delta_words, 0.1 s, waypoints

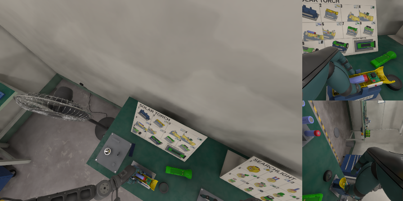R 253 802 -227, -63 64 45, -59 -2 -81, 17, tips 15 24 124, 15 69 125, 6 44 75, -10 40 66. L -71 887 -129, 51 82 -27, -46 0 -89, 16, tips 16 -25 125, 15 -69 126, 7 -44 67, -10 -41 60. Base. Head 6 69. Camera 1790, 0 93 36, 100 0 0

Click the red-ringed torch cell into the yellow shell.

R right 0t500500500i500500500m500500500r500500500 L up 9 tipaway 1 close 4t500498499i500502499m500502504r500501505 B500500500 E495500
